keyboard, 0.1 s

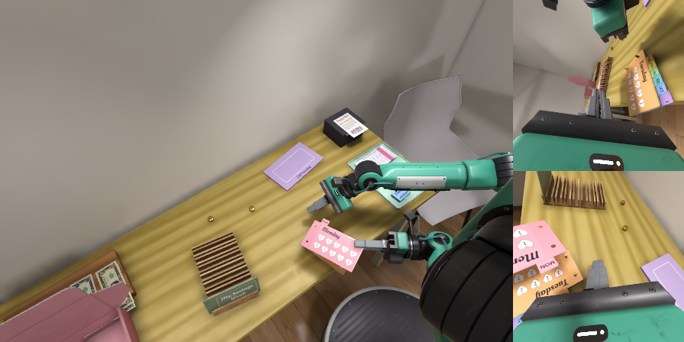R 122 909 528, -76 64 -14, -40 -29 87, 0. L 236 871 384, -99 9 13, 11 99 11, 1. Base. Camera 983, -5 80 60, 100 6 0

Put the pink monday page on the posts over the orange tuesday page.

L> d7 f14 w1 k2 e2 j1 x1
